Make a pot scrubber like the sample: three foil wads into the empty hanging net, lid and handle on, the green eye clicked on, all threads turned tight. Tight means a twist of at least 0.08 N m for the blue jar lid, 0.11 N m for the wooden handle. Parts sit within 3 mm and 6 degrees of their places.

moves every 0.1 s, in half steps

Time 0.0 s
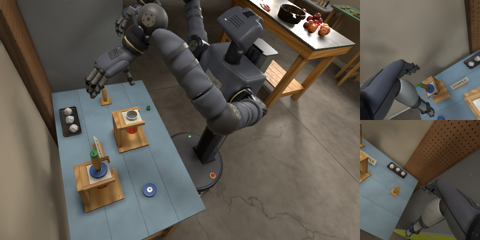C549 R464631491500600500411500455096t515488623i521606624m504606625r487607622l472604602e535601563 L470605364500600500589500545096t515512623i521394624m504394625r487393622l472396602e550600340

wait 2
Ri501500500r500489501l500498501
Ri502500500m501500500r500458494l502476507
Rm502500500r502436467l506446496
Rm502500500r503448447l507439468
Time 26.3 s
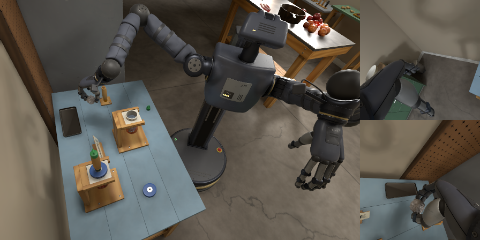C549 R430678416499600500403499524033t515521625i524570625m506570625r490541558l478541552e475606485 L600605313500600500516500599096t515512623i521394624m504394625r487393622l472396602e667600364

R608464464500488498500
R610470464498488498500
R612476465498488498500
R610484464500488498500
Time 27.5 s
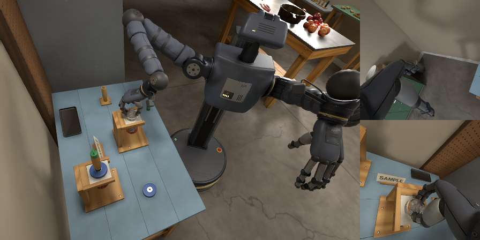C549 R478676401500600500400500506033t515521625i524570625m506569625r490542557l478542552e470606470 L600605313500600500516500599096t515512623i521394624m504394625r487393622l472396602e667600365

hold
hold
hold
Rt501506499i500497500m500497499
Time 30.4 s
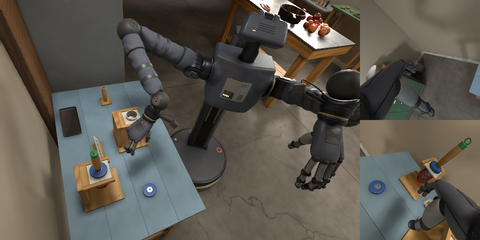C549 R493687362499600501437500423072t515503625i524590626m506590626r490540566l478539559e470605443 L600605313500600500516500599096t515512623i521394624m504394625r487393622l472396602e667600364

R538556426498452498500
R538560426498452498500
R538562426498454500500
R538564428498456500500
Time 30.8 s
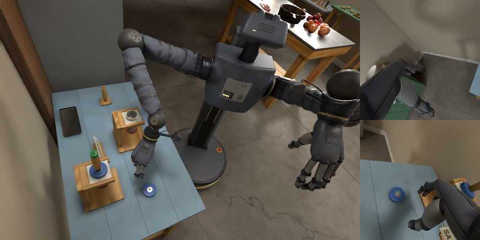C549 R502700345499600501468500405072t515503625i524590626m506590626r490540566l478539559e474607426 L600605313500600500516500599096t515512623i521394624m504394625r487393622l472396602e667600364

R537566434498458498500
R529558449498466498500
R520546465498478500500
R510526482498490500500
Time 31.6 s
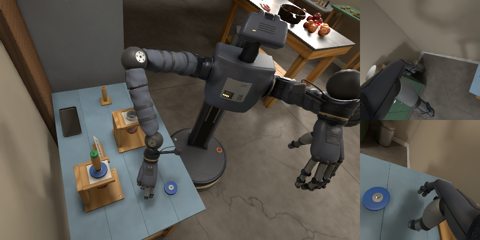C549 R509714333500600500495500400072t515503625i524590626m506590626r490540566l478539559e479613411 L600605313500600500516500599096t515512623i521394624m504394625r487393622l472396602e667600364

hold
R516492503500496500500
R533486507500490500500
R555480510500482500500
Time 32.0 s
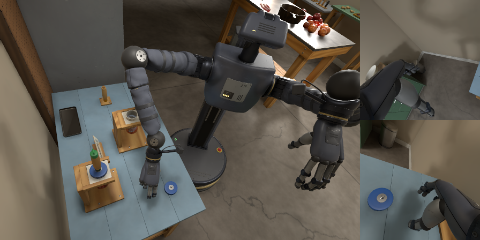C549 R512712334500600500498500400072t515503625i524590626m506590626r490540566l478539559e480612410 L600605313500600500516500599096t515512623i521394624m504394625r487393622l472396602e667600364

R573482512500476500500
R579492511500474500500
R574506510500476500500
R554518507500482500500
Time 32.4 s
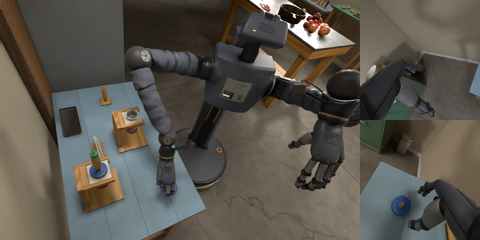C549 R528711336500600500517500401072t515503625i524590626m506590626r490540566l478539559e484610406 L600605313500600500516500599096t515512623i521394624m504394625r487393622l472396602e667600364

R532522505500488500500
R516514501
hold
hold
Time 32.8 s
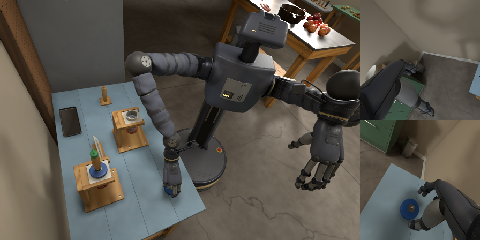C549 R533714337500600500522500402072t515503625i524590626m506590626r490540566l478539559e484613404 L600605313500600500516500599096t515512623i521394624m504394625r487393622l472396602e667600364

hold
R500504500 L500504500
R500518500e500516500 L500518500e500518500
R500534500e502532500 L500534500e500534500
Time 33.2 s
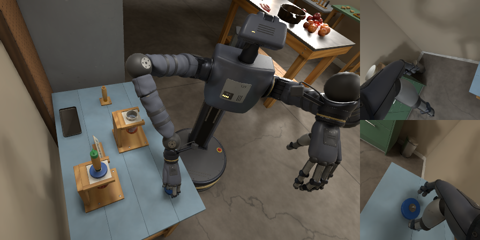C549 R533717337500600500522500402072t515503625i524590626m506590626r490540566l478539559e484615404 L600608313500600500516500599096t515512623i521394624m504394625r487393622l472396602e667602364

R500542500e500540500 L500542500e500542500
R500538500e500538502 L500538500e500540500
R500528500e502530502 L500530500e498532502
R500512500e502514500
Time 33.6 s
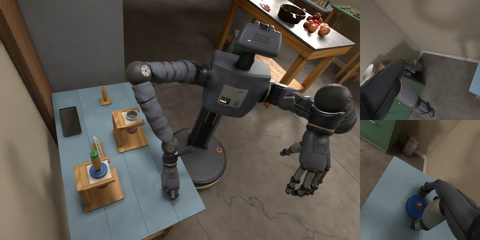C549 R533724337500600500522500402072t515503625i524590626m506590626r490540566l478539559e484623404 L600616313500600500516500599096t515512623i521394624m504394625r487393622l472396602e667610364

hold
hold
hold
hold
Rt500504500i500496500m500495500
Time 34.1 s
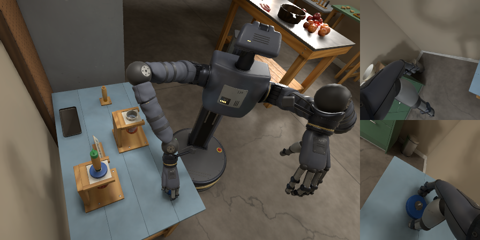C549 R533724337500600500522500402072t515503625i524590626m506590626r490540566l478539559e485623404 L600616313500600500516500599096t515512623i521394624m504394625r487393622l472396602e666610365

hold
Ri500496500m500495500
Rt500504500i500496500m500495500
Ri500496500m500495500
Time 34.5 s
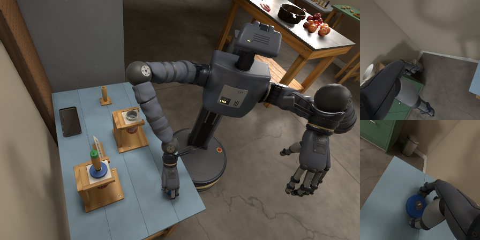C549 R533724337500600500522500402061t515508625i524584626m506584626r490540566l478539559e485623404 L600616313500600500516500599096t515512623i521394624m504394625r487393622l472396602e666610365

Rt500504500i500496500m500495500
Rt500504500i500495500m500494500
Rt500499500i500495500m500499500
Ri500495500
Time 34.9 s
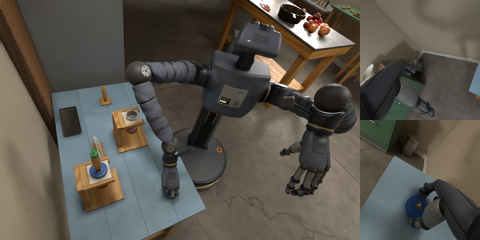C549 R533724337500600500522500402057t515508625i524580626m506580626r490540566l478539559e485623404 L600616313500600500516500599096t515512623i521394624m504394625r487393622l472396602e667610365

Rt500504500i499499500m500497499
Rt500514499i499496499m500493498r500500498l501500498
Rt501522498i499493499m500490498r500500497
R498486502500498500500t501522497i499491499m500490498l501500497
R497464505498496500500t501522497i499490499m500488498r500500497
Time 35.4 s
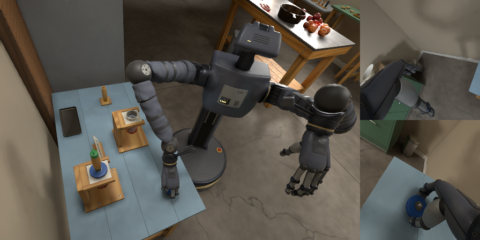C549 R532722337500600500523500403053t515511624i524579625m506580625r490540563l479539557e485622404 L600616313500600500516500599096t515512623i521394624m504394625r487393622l472396602e667610365

R489446514496488499500r500500497l500500498
R473440529497474497500l500500498
R463444541497460497500m500488497r500500497l500501498
R457448546495448497500
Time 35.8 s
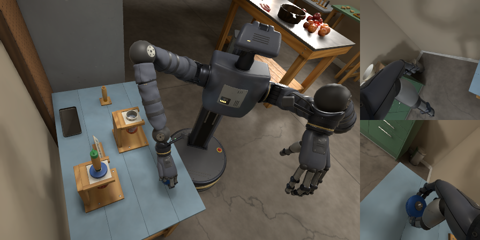C549 R528711343502600497541497409053t515511624i524579625m506579626r490540560l479540554e486608413 L600616313500600500516500599096t515512623i521394624m504394625r487393622l472396602e666610365

R453450545493442496500r500501497l500501498e545424528
R453454545495436497500e514462532
R455464550500432498500e491488531
R455466546500432498500r500501498l500501498e475506531
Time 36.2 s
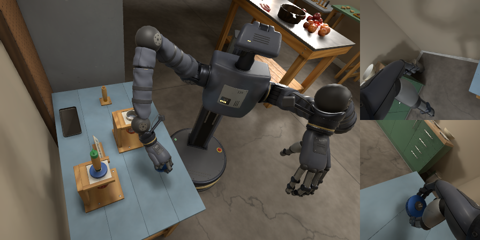C549 R517700354507600494582491443053t515511624i524579625m506579626r490541557l478541552e490597421 L600616313500600500516500599096t515512623i521394624m504394625r487393622l472396602e667611365

R458466544500432498500e463522529
R462468543502430500500e458534526 L502500500
R463468539502428500500r499502499e459542518
R463468537500428500500e472536504
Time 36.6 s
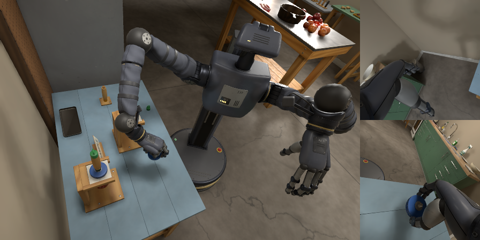C549 R508692363510600499599490493053t515511624i524579625m506579626r490542556l478542551e481604427 L600616313500600500516500599096t515512623i521394624m504394625r487393622l472396602e667611365

R464468535500428500500e490520490
R468468534502426500500e502510480
R472468535502426500500e498516481
R472468533502426502500e499512484
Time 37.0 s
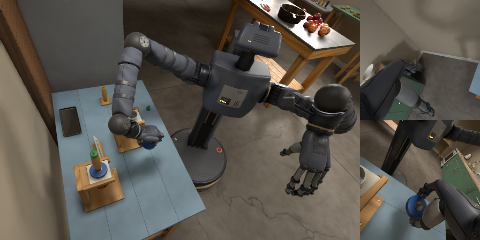C549 R501685372509599504588490547053t515511624i524579625m506579626r490543556l478542551e480607425 L600616313500600500516500599096t515512623i521394624m504394625r487393622l472396602e667611365

R471470533502424502500e510498482
R473470531500424502500
R475470529500424502500
R475470529500424502500
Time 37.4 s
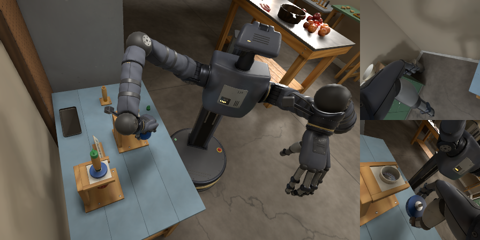C549 R495678379505600507548491587053t515511624i524579625m506579626r490543556l478542551e482605424 L600616313500600500516500599096t515512623i521394624m504394625r487393622l472396602e667611365

R477470530500424502500
R477472530500422502500
R477472530498422502500e507476526
R480472528498424500500
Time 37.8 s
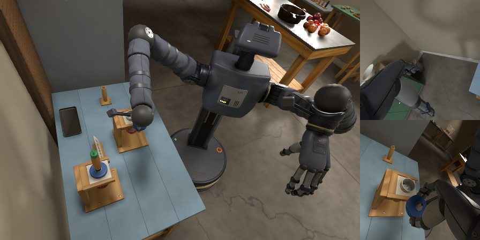C549 R490672385501600507498493600053t515511624i524579625m506579626r490543556l478542551e483601428 L600616313500600500516500599096t515512623i521394624m504394625r487393622l472396602e667611365

R480472528498422500500
R480474528498422500500e498478555
R480478528498424500500e505474564
R480478528496422499500e504478575
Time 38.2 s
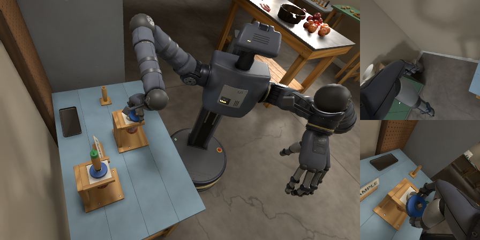C549 R484666392498600504436495577053t515511624i524579625m506579626r490543556l478542551e482596441 L600616313500600500516500599096t515512623i521394624m504394625r487393622l472396602e667611365

R482480527496422499500e502484586
R482484527498422498500e496498593
R480490526500420498500e494512603
R480496526499420496500e484538611
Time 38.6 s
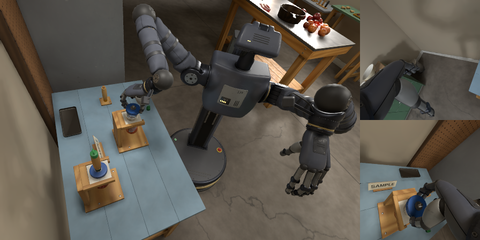C549 R480663398498600501404498526053t515511624i524579625m506579626r490543556l478542551e482596462 L600616313500600500516500599096t515512623i521394624m504394625r487393622l472396602e667611365

R485508523499430496500
R488522518500444498500
R494534511500462500500
R499542504500482500500
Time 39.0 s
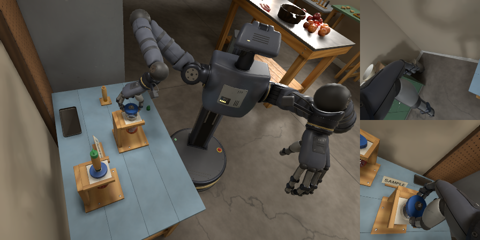C549 R478668401500600500400500490053t515511624i524579625m506579626r490543556l478542551e476609479 L600616313500600500516500599096t515512623i521394624m504394625r487393622l472396602e667610365

R502534502502494500500
R500516500
R500502500500500500500
hold
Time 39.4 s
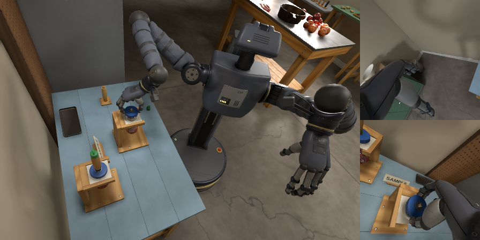C549 R478673401500600500401500487053t515511624i524579625m506579626r490543556l478542551e475611479 L600616313500600500516500599096t515512623i521394624m504394625r487393622l472396602e667611365

hold
hold
R502506502
R502514502
R502514500
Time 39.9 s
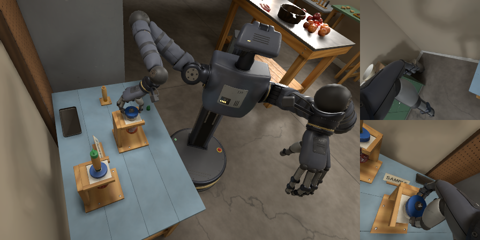C549 R478674401500600500401500487053t515511624i524579625m506579626r490543556l478542551e475611479 L600616313500600500516500599096t515512623i521394624m504394625r487393622l472396602e667610365

R500512500
R500508500
R502506500
R502506500
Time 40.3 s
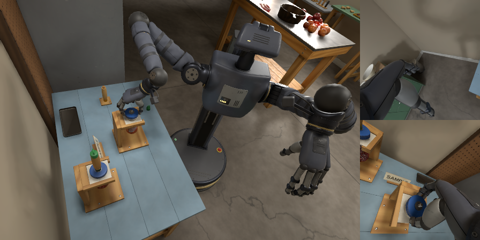C549 R478676401500600500401500487053t515511624i524579625m506579626r490543556l478542551e475612479 L600616313500600500516500599096t515512623i521394624m504394625r487393622l472396602e667610365

R500508500
R500508500
R500506500
R500504500
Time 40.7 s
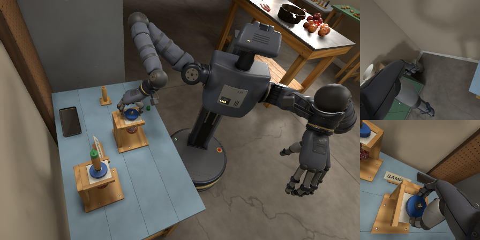C549 R478678401500600500401500487053t515511624i524579625m506579626r490543556l478542551e474612478 L600616313500600500516500599096t515512623i521394624m504394625r487393622l472396602e667610365

hold
hold
hold
R500500500500526500500
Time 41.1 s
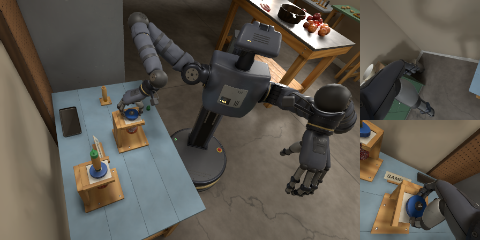C549 R478678401500600500401500487053t515511624i524579625m506579625r490543556l478542551e474612478 L600616313500600500516500599096t515512623i521394624m504394625r487393622l472396602e667610365

R500500500500556500500
R498502500500576500500e502464423
R500502502500590500500e534420415
R502502500500598500500e545418414
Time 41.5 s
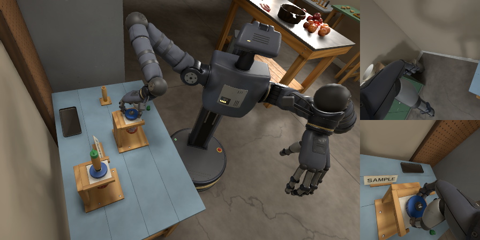C549 R478678402500600500409500541053t514510624i524578625m506579625r490543556l478542551e476604462 L600616313500600500516500599096t515512623i521394624m504394625r487393622l472396602e667611365

R502502500500602500500
R500502500500602498500
R498502500500602498500
R500502500500602500500
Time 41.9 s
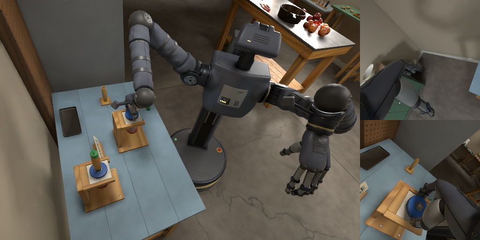C549 R478678402501600500465500594053t514511624i524579625m506579625r490543556l478542551e480598449 L600616313500600500516500599096t515512623i521394624m504394625r487393622l472396602e667611365

R500502500500602500500t503522497i500491499m499488497
R500502498500602500500e499502494
R500502498500602500500
R500502500500600500500
